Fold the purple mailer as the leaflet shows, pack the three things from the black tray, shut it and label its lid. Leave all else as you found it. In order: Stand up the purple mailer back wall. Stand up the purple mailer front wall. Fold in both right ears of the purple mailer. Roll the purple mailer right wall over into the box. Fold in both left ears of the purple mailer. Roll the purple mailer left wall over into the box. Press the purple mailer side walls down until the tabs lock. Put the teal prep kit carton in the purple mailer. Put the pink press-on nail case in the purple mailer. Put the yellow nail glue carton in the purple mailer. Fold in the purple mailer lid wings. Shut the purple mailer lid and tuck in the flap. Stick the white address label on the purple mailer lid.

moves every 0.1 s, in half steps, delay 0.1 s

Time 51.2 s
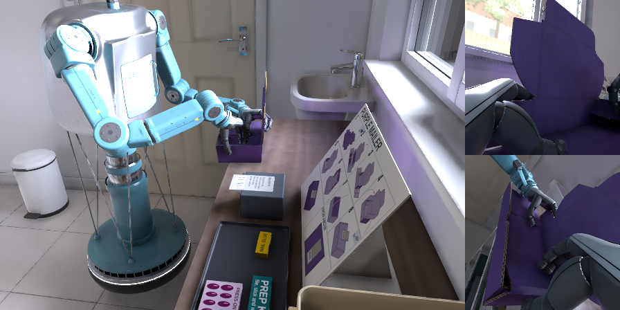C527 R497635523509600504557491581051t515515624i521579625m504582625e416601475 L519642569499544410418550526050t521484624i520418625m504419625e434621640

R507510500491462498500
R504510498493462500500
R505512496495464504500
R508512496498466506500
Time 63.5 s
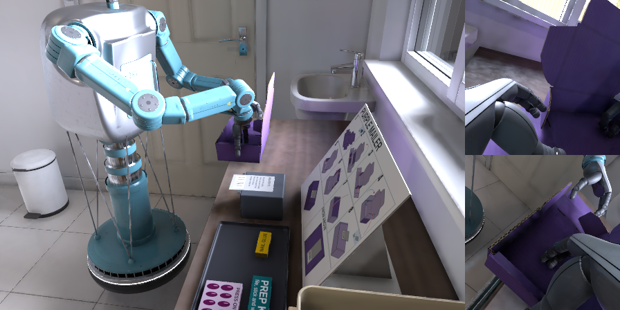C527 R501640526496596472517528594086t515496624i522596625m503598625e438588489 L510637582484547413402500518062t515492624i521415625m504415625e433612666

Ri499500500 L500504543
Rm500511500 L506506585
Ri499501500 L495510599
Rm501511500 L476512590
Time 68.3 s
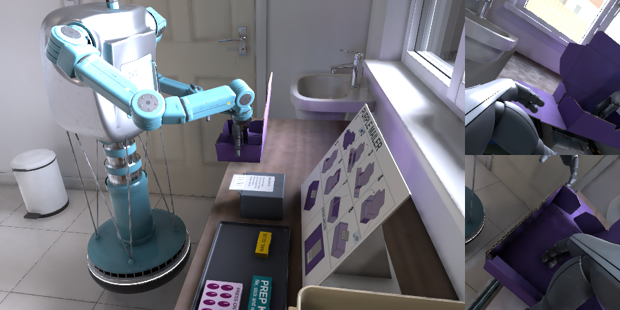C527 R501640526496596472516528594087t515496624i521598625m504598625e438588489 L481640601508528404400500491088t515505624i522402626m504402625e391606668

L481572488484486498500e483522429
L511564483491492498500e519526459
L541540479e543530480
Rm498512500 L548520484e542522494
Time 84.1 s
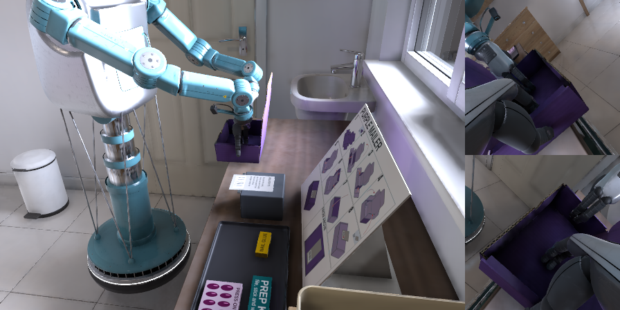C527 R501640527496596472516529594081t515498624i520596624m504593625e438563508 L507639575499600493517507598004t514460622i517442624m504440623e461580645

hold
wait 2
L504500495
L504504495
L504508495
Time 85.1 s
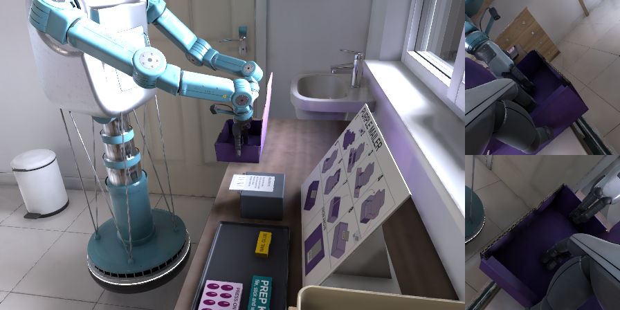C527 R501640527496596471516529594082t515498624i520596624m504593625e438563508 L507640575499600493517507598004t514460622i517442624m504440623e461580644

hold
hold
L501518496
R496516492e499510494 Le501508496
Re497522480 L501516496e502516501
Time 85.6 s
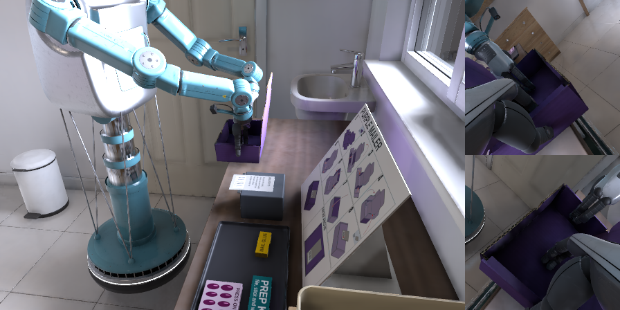C527 R501640527496596471516529594081t515498624i520596624m504593625e438563508 L507640575499600492517508598004t514460622i517442624m504440622e461580644

Re495534471 Le504524505
Re494540468 Le506530509
R496514492e497542468 Le507534510
Re499544469 Le507536510
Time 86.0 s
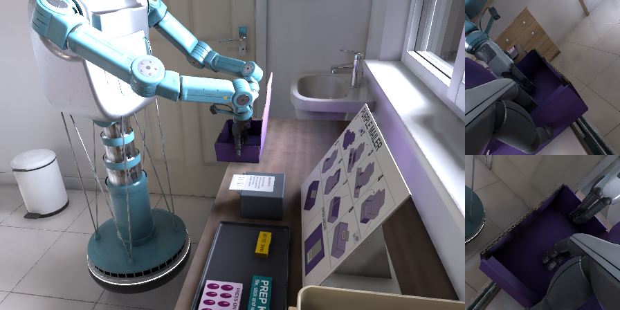C527 R501640527496596471516529594081t515498624i520596625m504593625e437569502 L507640575499600493517508598004t514460622i517442624m504440622e462584646

Re500544470 Le508538509
Re503542472 Le510538510
Re505540474 Le511538509
R496516492e505540476 Le511538509
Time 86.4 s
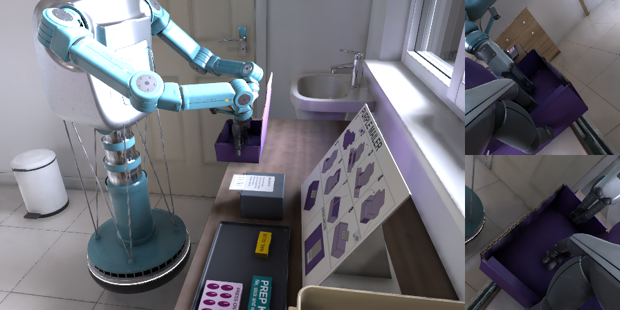C527 R501640527496596471516529594081t514498624i520596625m504593625e437578495 L507640575499600493517507598004t514460622i517442624m504440622e464591650

Re506536482 Le508536506
Re505530486 L502518497e508530503
R496518492e506522492 Le507524500
Re506516495 Le503516500
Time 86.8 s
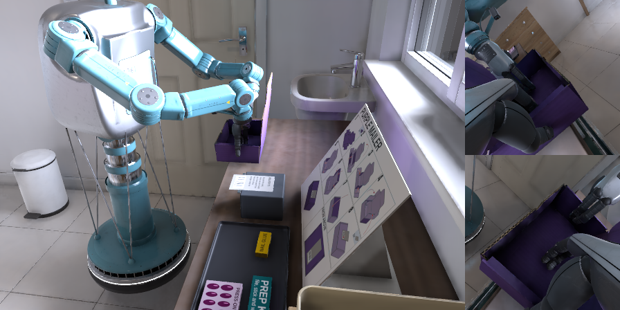C527 R501640527496596472517529594081t514498624i519596625m504593625e438585490 L507640575499600492517508598004t514459622i517442624m504440622e466598652

L501520496
hold
hold
R498518493
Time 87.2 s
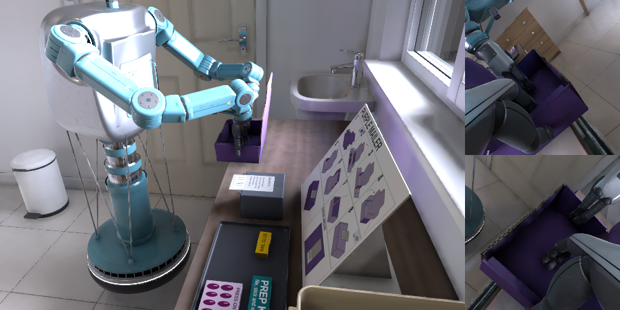C527 R501640527496596471517529594081t514498624i519596625m504593625e438587489 L507640575499600492517508598004t514460622i517442624m504440623e467600653

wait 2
R498520493 L502522497
R498522493 L502526497
R502524494492502504500 L510528497502502501500
R509524494492504504500 L521528499502504501500
R519524495493506502500 L536526500502506501500
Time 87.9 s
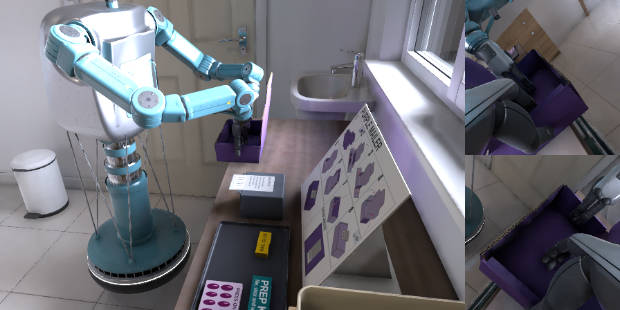C527 R501641527495596472517529594081t515498624i520595625m504593625e438586490 L508640575499600492518508598003t515459622i517442624m504440623e467599652

R528524496493508502500 L547522501502506501500
R534524501492508501500 L556522503503508500500
R536524502492510501500 L559522505503508500500
R533524503492510504500 L554520506502508501500
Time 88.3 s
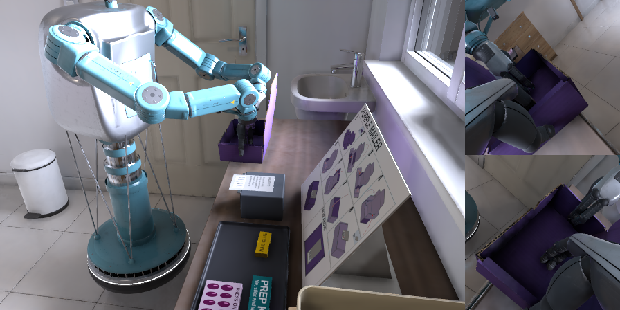C527 R506641527494596472522529593082t516497624i521594625m504593625e442584494 L515641575499600492524508597003t517458622i516441624m504440623e472597646

R532524502492508501500 L554520506501506498500t502476488i503521491m501505498
R536524505492508501500e524478538 L556520505501506498500
R536526505492508501500e521474539 L551520506503504500500
R522526501492506501500 L532520504503502500500
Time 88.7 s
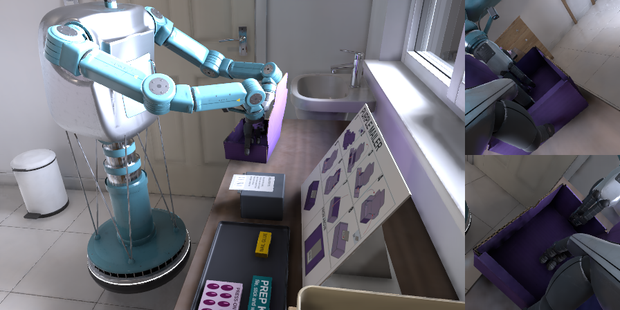C527 R512641529492596472527529592082t518495624i523593625m504592625e446579501 L524641575498600492530508595003t518457621i516440625m504438623e478593639

hold
L512520501
hold
hold
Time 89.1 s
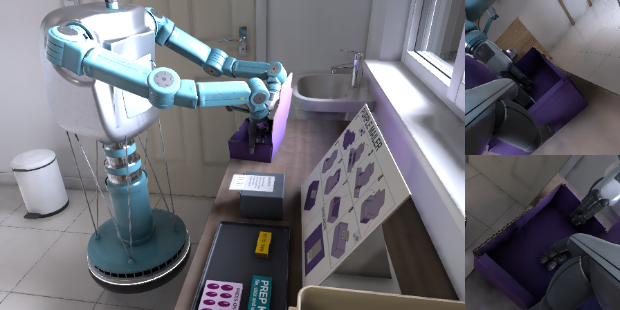C527 R515641529492596472529529591082t516495624i523593625m504592625e448577503 L527641576498600492532508594003t518457621i516440625m505438623e480591636

B501496502
B505485508
B511471515
R504526488493502502500 B516459520
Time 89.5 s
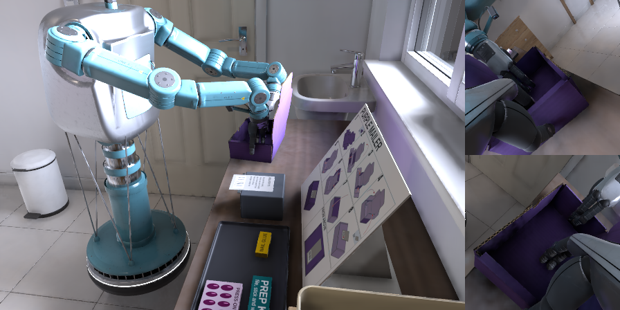C527 R515641529492596472527529592082t517496624i523594625m504593625e449577501 L528641575498600492530508595003t518458622i516440624m505439623e479590634

L504520488502500501500 B519450524
B520446526
L500520490 B519447526
B517453524
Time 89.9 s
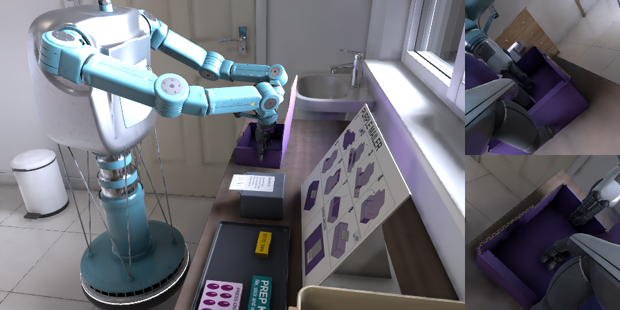C527 R521641515494596472521528594082t516498624i523595625m504593625e455577485 L529641563499600493523507597004t518459622i516442624m505440623e476590619

B514462520
B510474513
B504489506
hold
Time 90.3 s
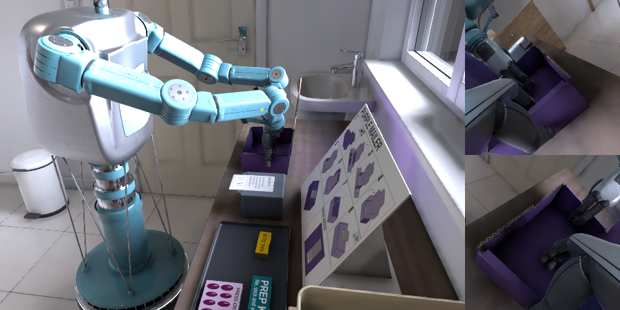C527 R524641507496596472516528595082t516498624i523595625m504593625e462577471 L531641554499600493517507598004t518459622i516442624m505440623e474590607

hold
hold
hold
hold
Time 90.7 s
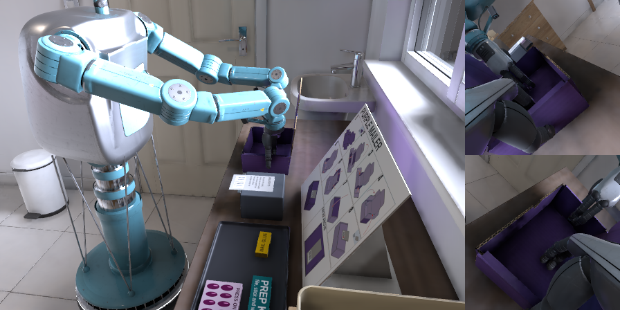C527 R524641507496596472516528595081t515497624i522594625m504593625e462577471 L531641554499600492518508598004t517459622i516441624m505440623e474590606

R504504501500500500500 L504504501500500500500t501484493i503514495m500503499
Lt500497499i501502499m500501500
Lt500501500i499500500m500499500
Rt500500501i500503500m500504500 Lt499501500i499499500
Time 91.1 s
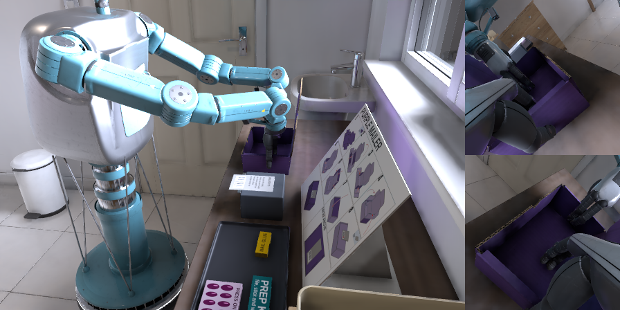C527 R525641507495596474516527595081t515497624i521594625m504593625e462577470 L531641554499600492518508598006t518460622i517440624m505439623e474590607

R500504500t500498501i500505500m500505500 Lt499502500i499498500m500498500
Ri500505500 Lt500502500i499498500m500497500
Ri500505500m500504501 Lt499510501i500493500m500493501
Ri500505499m500503500 Lt498513501i502494500
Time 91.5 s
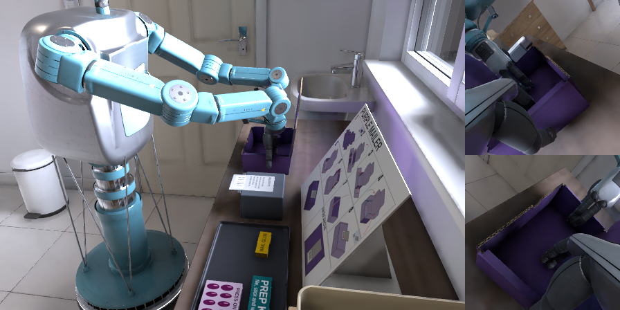C527 R525640506496596473516527595087t515494624i521596626m504596625e462577470 L531641554499600492518508598011t517463622i516438625m504436623e474590606

Rt500502500 Lt498512501i504495500m500496501
Rm500503500 Lt499506501i503497501m500499501
R499498502t500501500i500497500m500498500 L500492500i503498501
R499480502t500511502i500493501m500496500 L501468498
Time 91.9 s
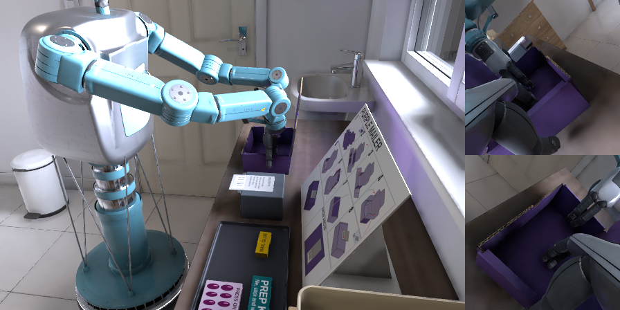C527 R525640507496596473516527595088t515495624i521599625m504597625e462577470 L531641554499600492517508598030t515476624i520432625m504431625e474590606

R499464502500500500500t501525502i500483502m500490500e506484479 L498446499501500496500t500499500i501501500m500499500
R497460498504500498500t502538498i499476500m500487499e502486464 L489434501499502484500t500495499i500503499m500501500
R494468495508500493500t501526498i499483500m500491500 L484440508501502476500t500496500i500504500m500503500
R486474492510500490500t501520495i500487498m500492499 L491456521501502473500t501493499i500505499m500502500
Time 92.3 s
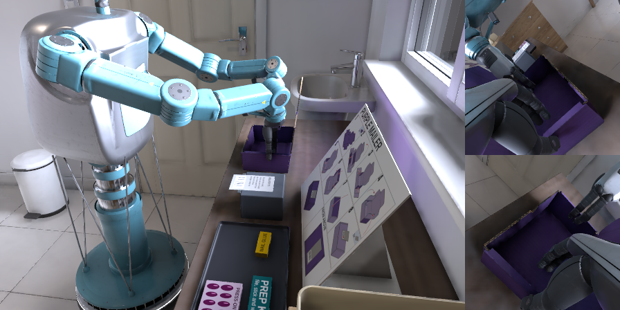C527 R525633506497597474516526595044t516522626i521578626m504586625e462575466 L530630555507599493519506598028t515475624i521433625m504431625e473590611

R480476490514500488500t500510497i500495499 L499472524499504479500t502481495i500511497m500505498
R478480486514500488500t500499499i500501499m500497500 L502488517499502489500t503471490i499516494m500507497
R478482483514500488500t499488501i500505500m500497501 Lt502480493i499511496m500506498
R479486481514500488500t499484501i501506500 Lt501489496m500504499
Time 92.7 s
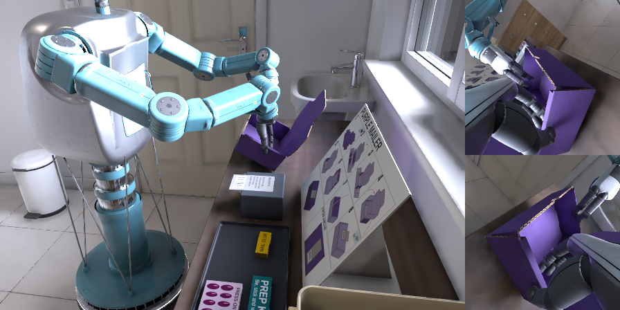C527 R521628505506598483518516597031t516530623i520572625m504580624e458579452 L530624558520598492521504598006t517461621i521442623m504438623e469590620

R483488479514500488500t499492501i501500500m500494500 Lt500498500i500504500m500500501
R489492479513500490500m500495500 Lt500505502i501499501m500497502
R493492480512500491500t500505500i500496500m500497500 Lt499508502i501498501m500496502
R496494479508500493500t500505500i500496500m500496500 Lt499505502i500500501m500499502
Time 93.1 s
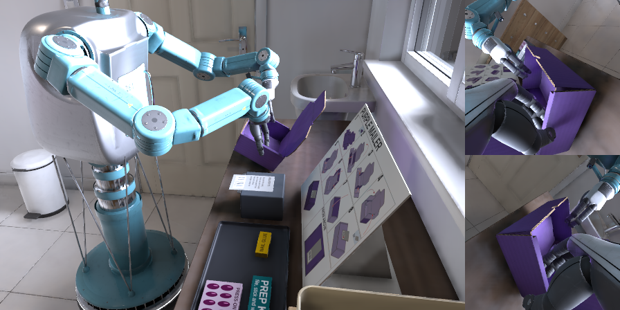C527 R518626501515599493519505598039t515520624i521574625m504574625e451583442 L530625558519598492520504598010t516464622i521440624m504438624e469590620

R497494478508500493500i500501500m500495500 Lt499506501i500495501m500499501
R498496476508500493500t500503500m500500501 Lt500505501i500496501m500499501
R499500479506500495500t500503500m500501500 Li500497500m500499500
R499500484t500503500m500499499
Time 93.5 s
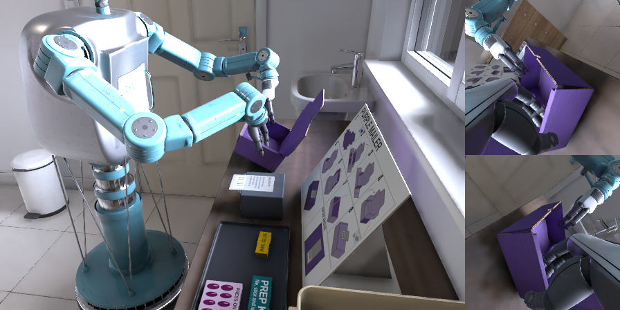C527 R518625497520598499519498598037t516525624i521577625m504576626e447585436 L530624558519598492521504598023t515471624i521432626m504433626e469590619

Rt499500500i500499500 Li500502499
Rt500504499i499494499m500494498 Li500504499m500504498
Rt501515496i499487498m500490498
Rt503527490i499479495m500486496 Li500505499m500505498
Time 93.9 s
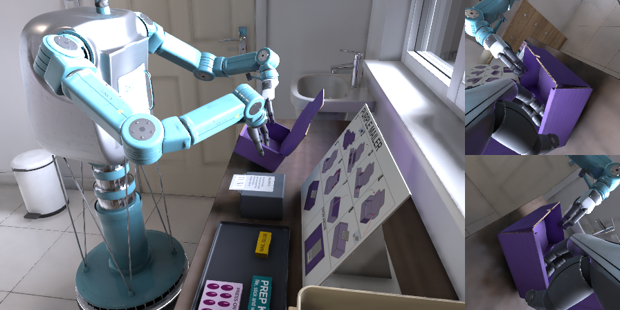C527 R518624496521598500519496598034t515528624i521577625m504577626e446586435 L530624558519598492521504598026t515472624i521431626m504432626e469590619

Rt503527489i499477495m501486496 Li500506499
Rt502519491i500478494m501486496 Li500508499m500507498
R500504493t501508497 L503502510i499510498m500509497
Rt500504500i500484496 Li499511498m500510497
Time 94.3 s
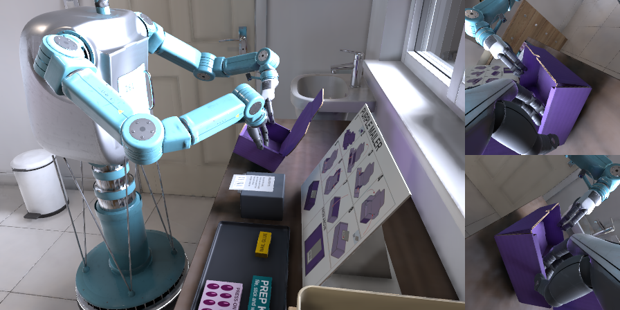C527 R518624497521598500518496598004t518550616i521569624m504569624e446586435 L530624557519598491521505598028t515472624i522429626m504430626e469590619

R499506492498502499500t500502500i499486497m500492498 L501504511501500498500i499512497m500510497
R493508492496502492500t499499500i499489497m500493498 L496508512502500491500i499513497m500510497
R485512493495502484500t499495502i499492498m500495499 L489510511499498484500m501510497
R479516494494502478500t499491503i500495499m500496499 L483514515499498479500i499513496m501510497
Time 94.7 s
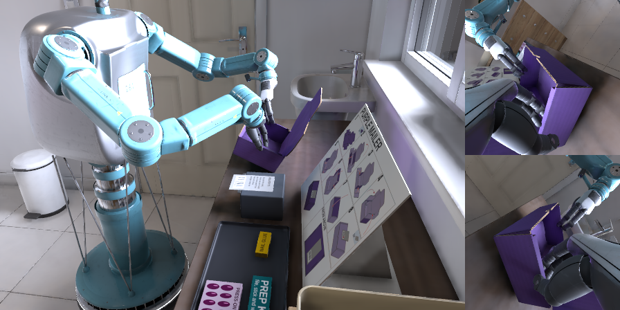C527 R517625497525597499519496598005t518549618i521569625m504569625e445586435 L529625557523597491522504598026t515472624i521431626m503433625e468591620

R476520495493502477500t499490504i500496499m500497499 L481518515498498476500i500514496
R476522495494500475500t498483505i500495500m500495500 L481520515498500473500
R476522495493500472500i500492500m500493499 L479520514496500472500m501509497
R476524495493502472500i500489500m500490499 L481520515496500472500i499512497
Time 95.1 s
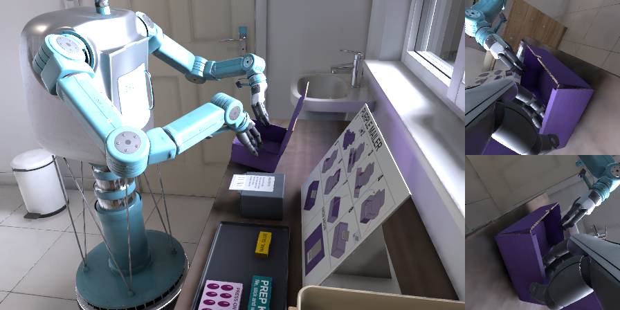C527 R513628498542591496518495598024t516534623i521573626m504573627e438591430 L525628558540591488522503597023t515472624i522434625m504436625e460595627

R479524494494502475500i499487499m500488498 L482520514498500473500m500507498
R485522493493502480500i499486498m500487497 L487518513500498477500
R492518491495502484500i499485497m500487496 L493514512498498483500m500506498
R504512488496500492500i499485496m501487495 L504510511500498490500i499512496
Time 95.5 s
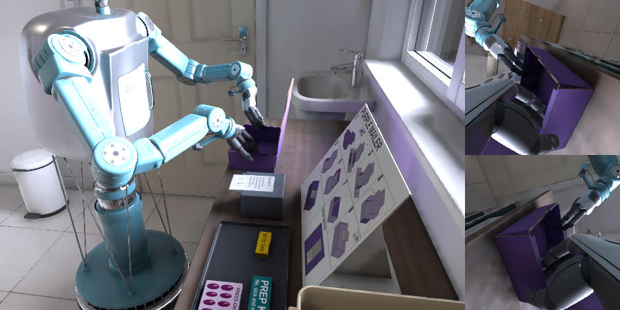C527 R509631499557582493518495598027t515529624i521571627m504570627e430596428 L522631559555582485523502597022t515472624i521434626m504436625e450599633

R518506483497498498500i499485496m501487495 L514504508502496497500m501506498
R529506479497498500500i499485495m501487495 L524502505503494500500
R533504480497498500500i500485495m500487495 L528504506i499513496
R533504480497498500500i500485495 L527504508503494500500
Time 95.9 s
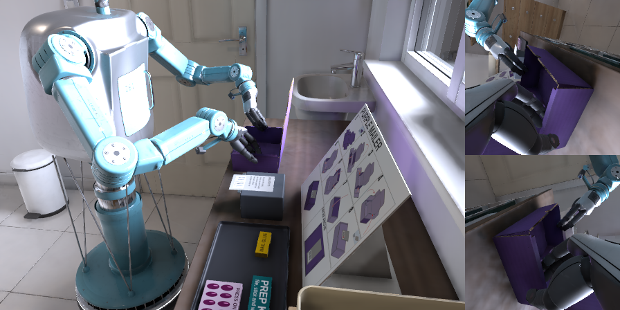C527 R513632498559580495515495599024t515528624i521568626m504567626e430596428 L524631558558580485521503598023t515472624i521433626m504435625e449600633

R531504479497498500500m500488495 L526502509503494500500
R530504477497498500500 L524504508503494500500i499515495m500507498
R524504478m501489495 L520504510
R513504483i499486495 L513502513503496500500
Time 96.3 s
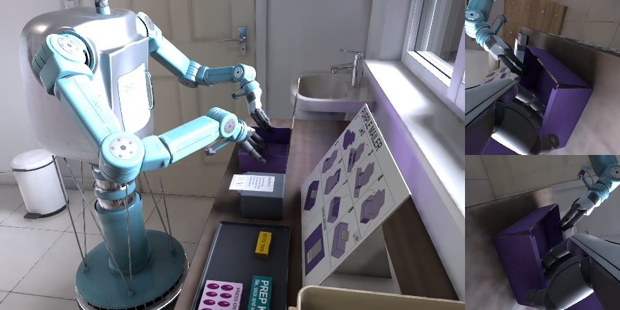C527 R519632497560580497512495599023t515528624i521566625m503566625e434593429 L528631556558580487519503598023t515472624i521433626m504434625e452600630

hold
Ri499486496 L506504515i500516495
hold
R504504485 L506504512i499517495
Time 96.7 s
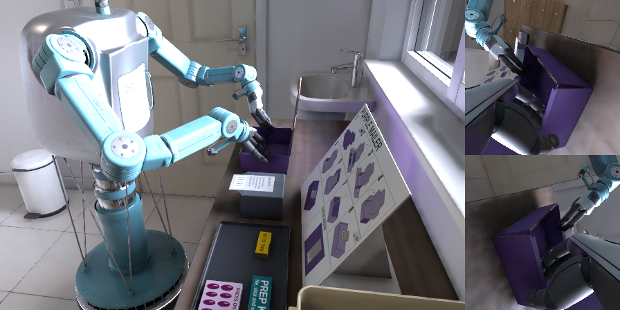C527 R520632497560580497512495599022t515528624i521565625m504565625e435593430 L529631556558580487518503598023t515472624i521433626m504434625e452600629

R505504494 L504502505m501507498
R506504502m501490496 L503502500
R505502506 L500502493
R505496506498502506500i500491497m500494498 L499496492502498504500m501503499
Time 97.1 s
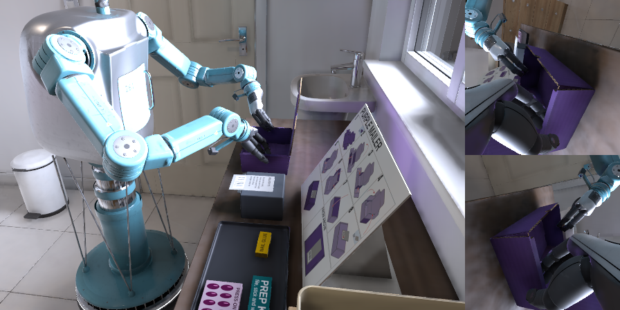C527 R520632498560580496513495599017t515528624i521561624m505561623e435593431 L529631555558580488518502598019t515472624i521438625m504438624e453600628

R505478504501502518500i500494498m500497499 L501478496504500518500m500501500
R503462500503504532500i500497499m500499500 L504466501506502532500i500507497m500498501
R502464494504504538500i499499500m500501501 L505468506505504539500i501504498m499495501
R498476493504504534500i499500500m499503501 L506476509506502535500i501502499
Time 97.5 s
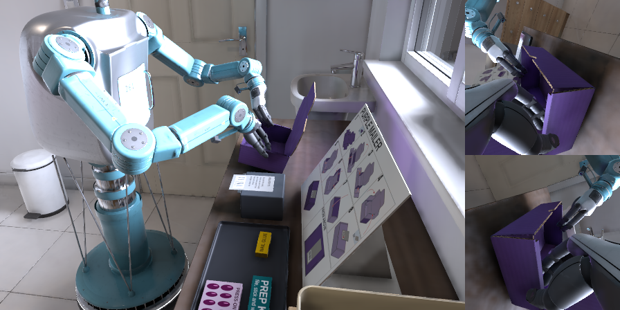C527 R520627499546589496515496599015t515528624i521558624m505558623e440590432 L529627554545589490518502598016t515472624i520443623m505439624e458598626

R498488493503502520500i499500500m499503501 L502488507504500521500i500501499m500497501
Ri500500499m499503501 Li500501500m500498501
Ri500499500m500502501 Li500501500
Ri501499500m500502501 L500500503i500499500
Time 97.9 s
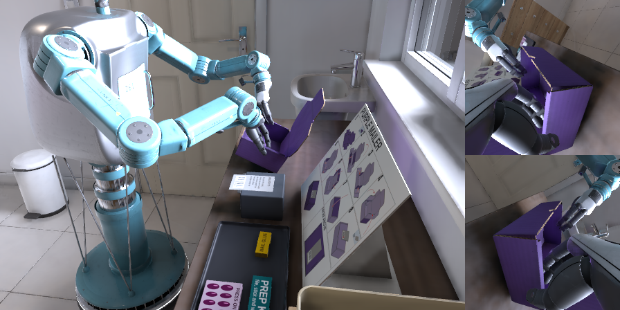C527 R519625499535594498517496599019t515528624i520562624m504563625e444587434 L528625555534594491519502598020t515472624i521440624m504435625e464594623

R495496494501500508500i501500500m500502500 L502498507501502508500i500499500
R486490482503502525500 L505492519502504524500i500499500
R486490479504502528500i500499500 L506490522503504525500i499500500
L503496515503502515500
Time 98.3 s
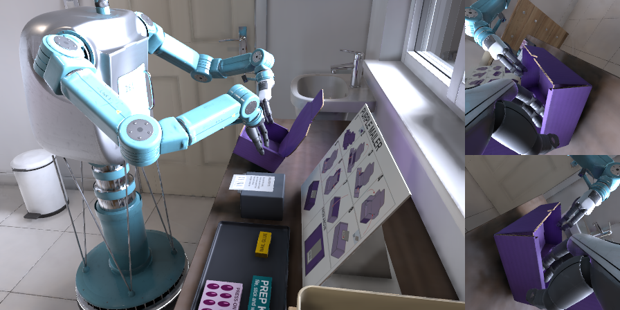C527 R517624497525597499518496598025t515528624i522569626m504568626e445585434 L529624557523597491520504598025t515472624i522432626m504433626e466592621

R497500490499502504500m501496499 Lm500503499
Ri499491498m501495499 Li500509498m500505498
Ri499489498m501494499 Li500510498
Ri499488497m500493498 Li500512498m501506498
R495504494497500498500i499487497m500492498 L497502508501498496500m501506498
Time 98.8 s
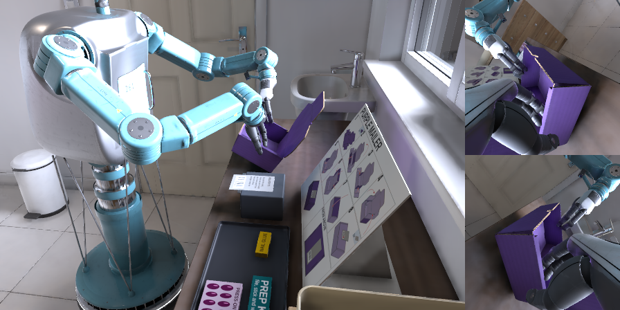C527 R516623496522598500518496598027t515528624i521571627m504570626e446585434 L529624557519598492521504598027t515472624i521429626m504431626e469591620

R489508494496500489500i499487496m500491497 L490506510500498487500i499513497m501507498
R481512495495502481500i499486496 L483512512497500480500i499514497m500507498
R475516496492502474500m501491497 L479516514495500474500i499515496m500507498
R472518497492502471500i500486496 L475520516496500469500i499515496m500508498
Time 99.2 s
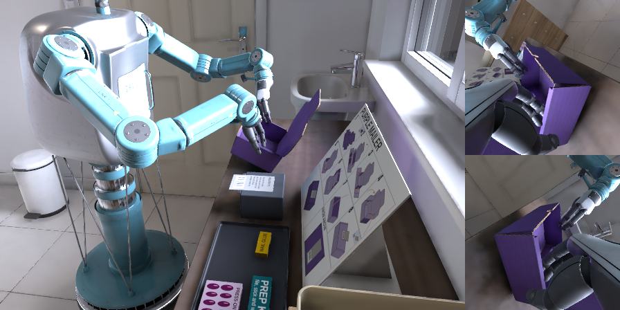C527 R515624497529596499518496598025t515528624i521568626m504568626e443586431 L527624558527596490521504598026t515472624i521430626m504432626e465593624

R471522495490502470500 L475522516497498468500i499516496
R472524494492500468500i499486496m500491497 L478524516496498469500
R475524493493500470500i499485496 L479524517496500469500i499516495
R478522493492502474500 L482522517497500470500i499516495m501507498
